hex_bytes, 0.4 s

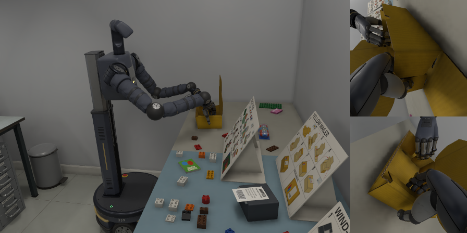R 180 670 1675, 20 98 6, 13 -9 99, 55, tips 15 14 125, 21 84 125, 4 83 126, -13 81 121, -27 83 110. L 217 677 1885, 76 65 -8, 9 1 100, 0, tips 14 -45 121, 20 -56 125, 3 -56 125, -12 -55 122, -28 -54 109. Base. Camera 726, -2 36 93, 100 5 0

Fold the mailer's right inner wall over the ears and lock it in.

85081D73B781806A255917FD7C17FF80382E80080382F7FF8008398007FE82B800800800800800800800FFF80D8018018057EB8168008008008008008008008008007FF8007FD
